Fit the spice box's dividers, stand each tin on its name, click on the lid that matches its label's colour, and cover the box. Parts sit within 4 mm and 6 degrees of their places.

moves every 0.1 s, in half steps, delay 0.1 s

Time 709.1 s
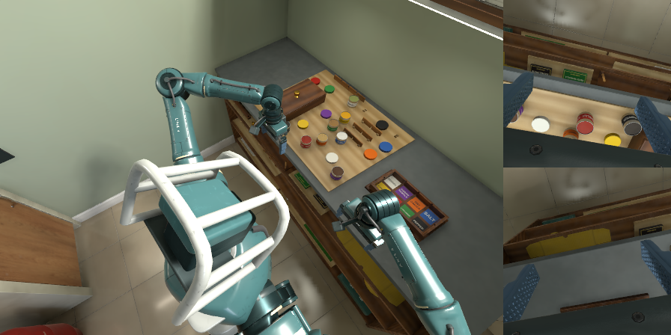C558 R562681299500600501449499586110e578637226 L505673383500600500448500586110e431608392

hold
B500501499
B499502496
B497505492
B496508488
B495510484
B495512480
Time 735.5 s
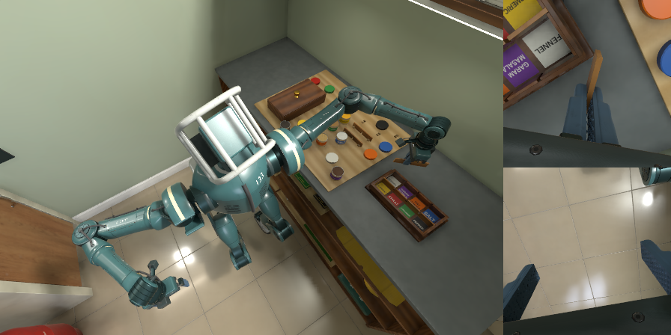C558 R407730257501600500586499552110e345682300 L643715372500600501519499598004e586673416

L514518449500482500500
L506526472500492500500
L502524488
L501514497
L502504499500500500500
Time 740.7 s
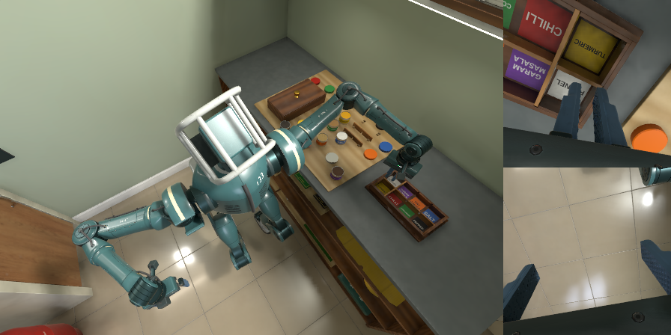C558 R407730257501600500586499552110e345682300 L624719373500600500416500555015e572651426

L488490626501426502500
L488490626501426502500
L488490626500426500500
L488490626500428500500
L490490619501432502500
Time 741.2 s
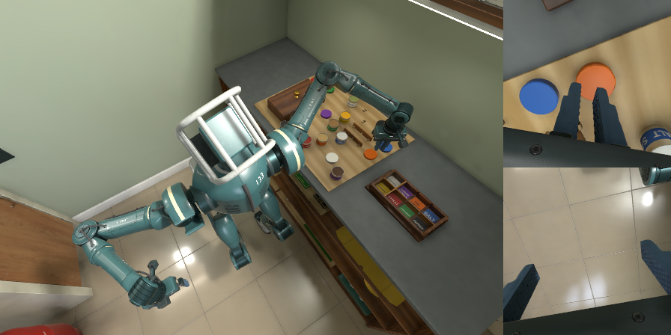C558 R407730257501600500586499552110e345682300 L621716408500600500401500487015e553641435

L492490607501436502500
L492492581502452499500
L496496553502470499500
L497498525500486500500
L499500507500496500500
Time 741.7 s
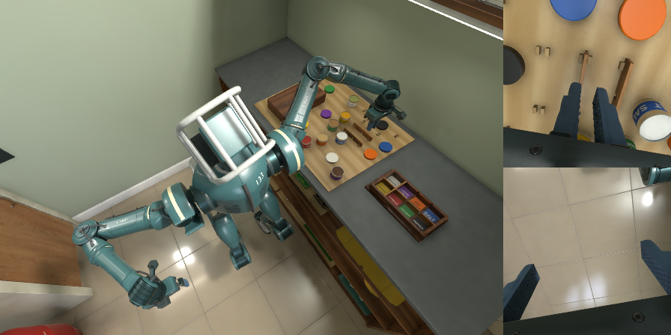C558 R407730257501600500586499552110e345682300 L620714427500600500413500450015e547639437

L500500500
hold
L500502500501500502504
L500518504
L499536509
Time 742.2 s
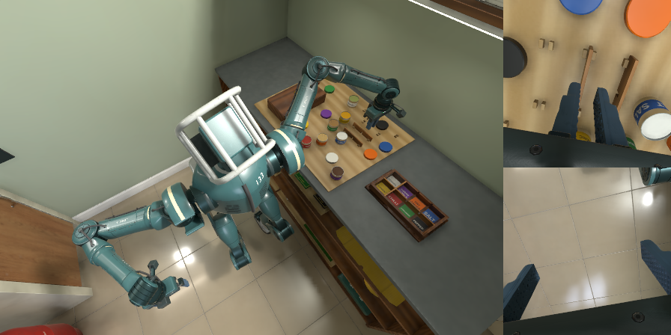C558 R407730257501600500586499552110e345682300 L619715428499600500414499450019e548639437

L497548510
L499550507
L500546504
L501542502
L500530500
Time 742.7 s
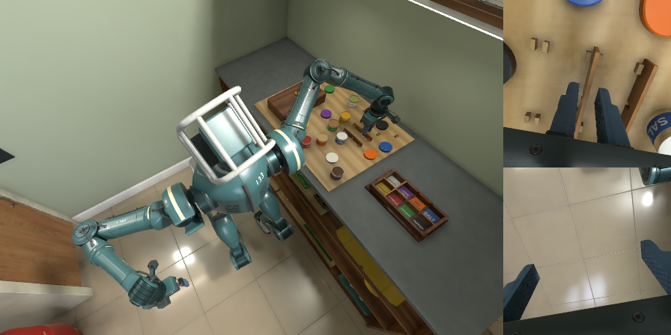C558 R407730257501600500586499552110e345682300 L619727430499600500414499450019e551644438

L500518500499500498481
L500508500
hold
hold
hold
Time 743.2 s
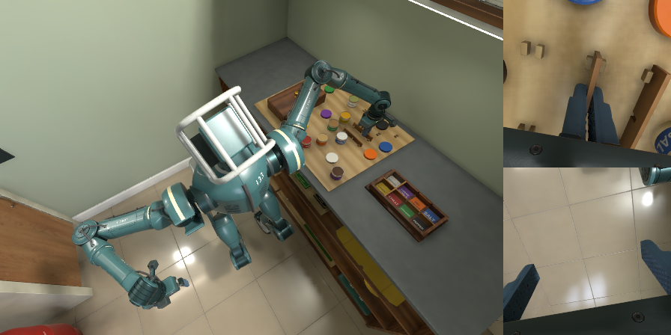C558 R407730257501600500586499552110e345682300 L619731430500600500413500450004e551645439

hold
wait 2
L500478500
L500456496501502502500
L501446487501508502500
L505452470500516500500
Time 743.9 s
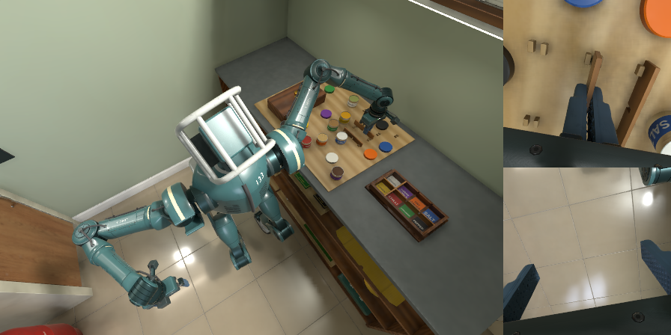C558 R407730257501600500586499552110e345682300 L619723428499600500412499452004e550642438

L509468438500530500500
L514484408500544500500
L520496384500556500500
L522502373500564500500
L520504369500564500500
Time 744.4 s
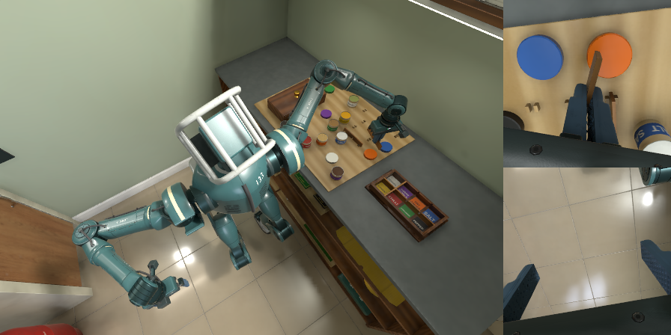C558 R407730257501600500586499552110e345682300 L624719402499600501400499495004e558643433

L520504369499564498500
L522504368499564498500
L521504371498562501500
L520504388498556501500
L517504403499548498500
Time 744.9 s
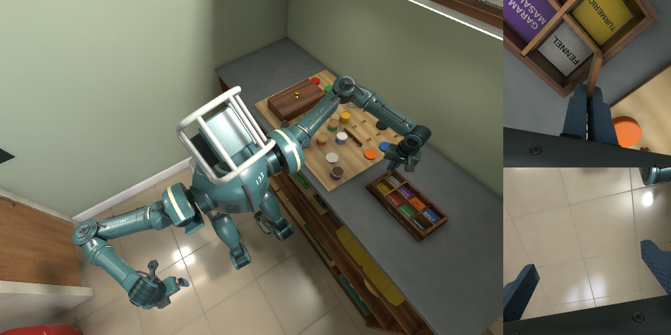C558 R407730257501600500586499552110e345682300 L629720365499600500417499555004e578657422

L514502412499542498500
L514502428499534498500
L512502445499526498500e539648441
L511502452499524498500e527618433
L509498449499524498500e521572429
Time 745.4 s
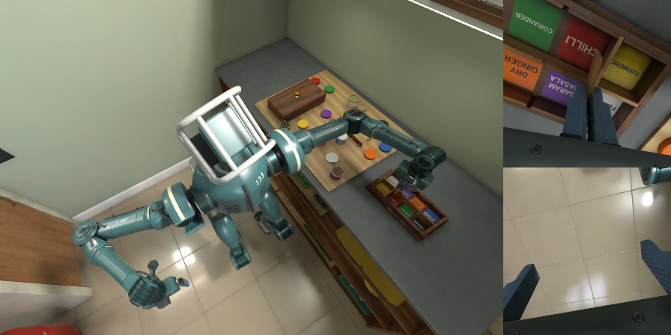C558 R407730257501600500586499552110e345682300 L632721348499600500436500577004e590689407

L507498448500524500500e517540435
L508500449500524500500e514516445
L508500460501520497500e510504461
L505500481e504500483
L500500496
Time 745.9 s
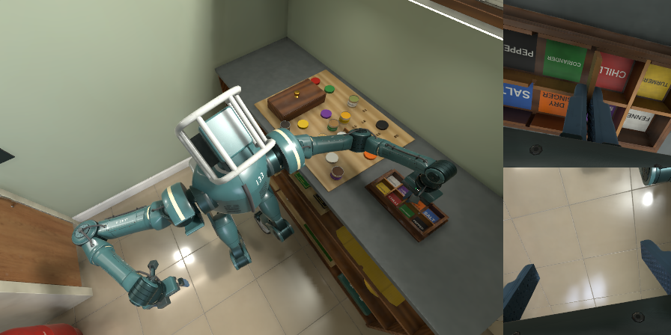C558 R407730257501600500586499552110e345681300 L633721338500600501449499586004e593695394

L500500500498500501500
hold
hold
L502508499501500497500
L502516499502500495500e499494509
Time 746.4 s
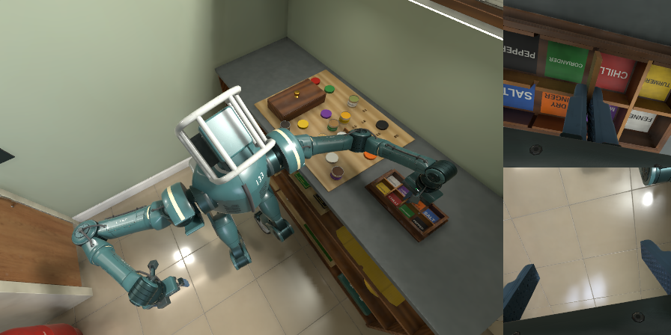C558 R407730257501600500586499552110e345681300 L634722338500600500449500586004e593695394

L502516499e501490508
L500508500e500492506
L497504499e500496504
L497502499
L497504499499500503500
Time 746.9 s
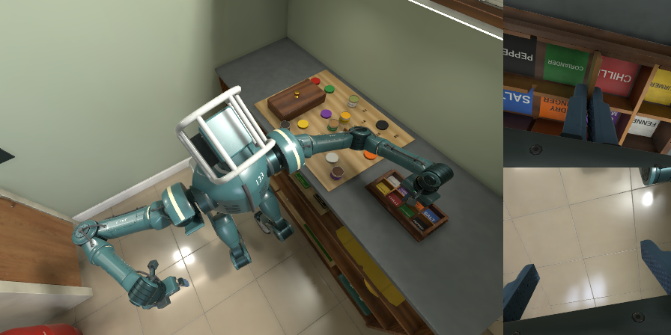C558 R407730257501600500586499552110e345681300 L634724338502600501449500586004e593693396

L500506500498500505500
hold
hold
hold
L500514500
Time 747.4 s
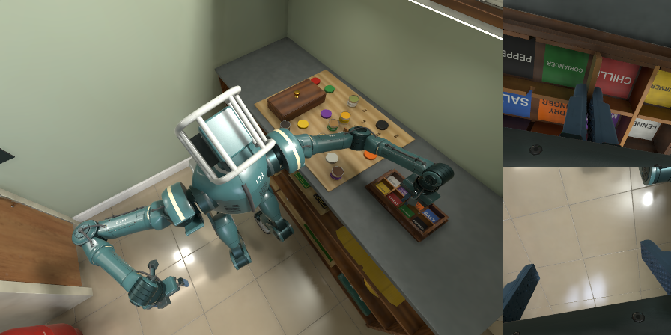C558 R407730257501600500586499552110e345681300 L634725338500600500449500586004e593693396

L500526500
L500528500
L500524500
L500516500
hold
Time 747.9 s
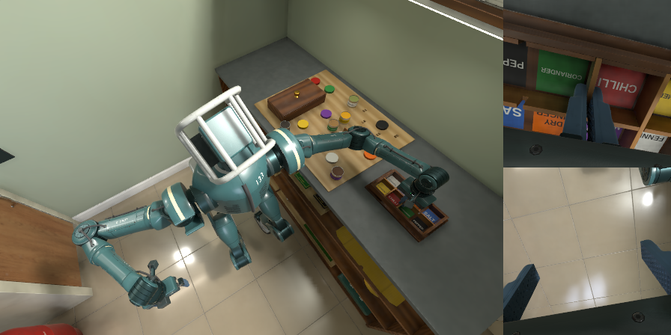C558 R407730257501600500586499552110e345681300 L634731338500600500449500586004e592694398

hold
L500500500
hold
hold
hold
L500500500500500500514
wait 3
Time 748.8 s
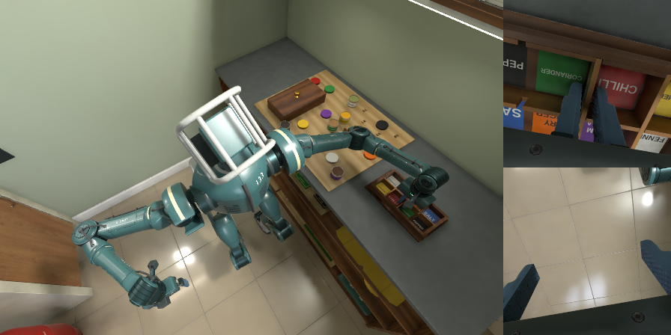C558 R407730257501600500586499552110e345681300 L633731338500600500449500586018e592694398

L501494502
L499478503500498500500
L495462509500494500497
L493454520500490500500
L488460539500480500500
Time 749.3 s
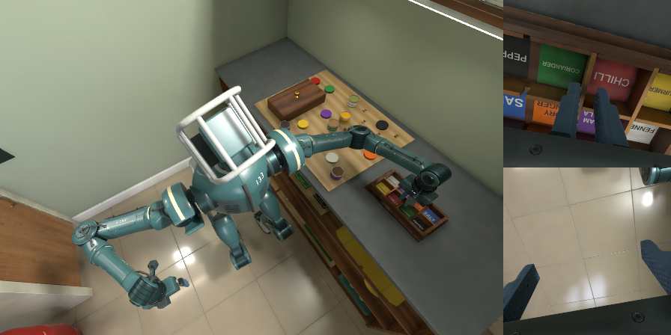C558 R407730257501600500586499552110e345681300 L633724340500600500446500584015e592692399

L480472562500466500500
L472480580500458500500
L469486588501452502500e445362598
L466490592501448502500e436372576
L465492600499444503500e423396570
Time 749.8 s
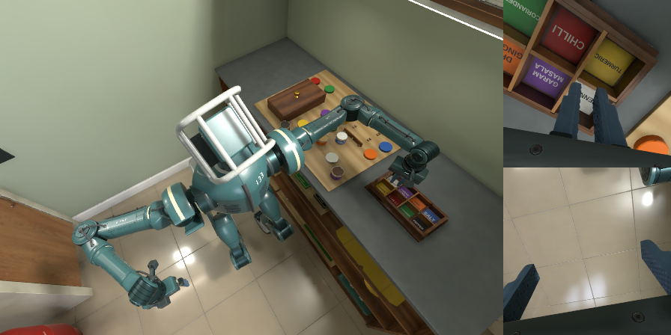C558 R407730257501600500586499552110e345681300 L626718361500600501417500556015e581664421

L463492610498440501500e413412563
L462492615498438501500
L461492617501436502500
L461490617501436502500
L461490617501436502500
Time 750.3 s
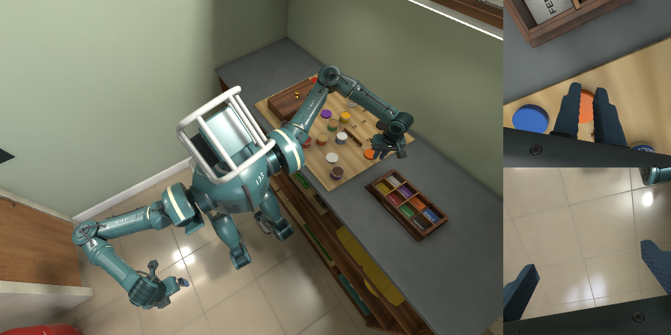C558 R407730257501600500586499552110e345681300 L616716393500600500400500499015e556646437

L462492615501440502500
L465492605500444500500
L471492587500452500500
L480494562500466500500
L490498534501482502500
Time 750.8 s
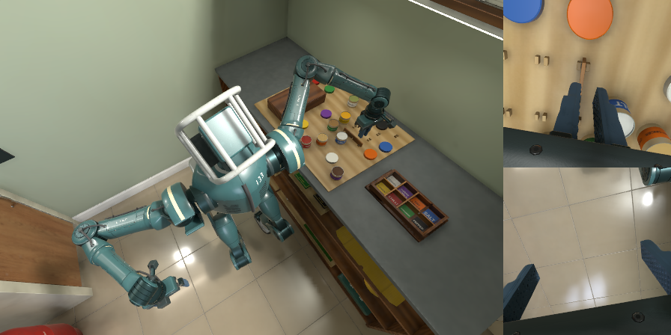C558 R407730257501600500586499552110e345681300 L607714419500600499412500453015e537640442

L497500514
L499500503502498499500
hold
hold
L500518504501502502503
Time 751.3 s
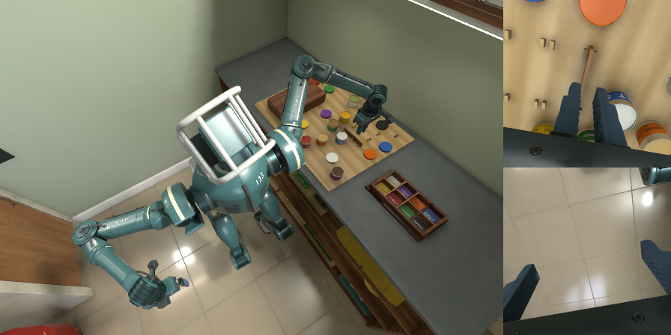C558 R407730257501600500586499552110e345681300 L607714420500600500414500450015e537640442

L497538510
L499550509
L499552507
L500548504
L499542503
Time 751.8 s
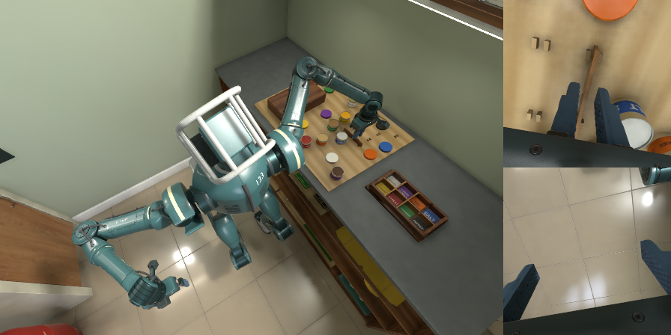C558 R407730257501600500586499552110e345681300 L606726422499600500413500450018e540643443

L500532500
L500518500500500500482
L500508500
hold
hold
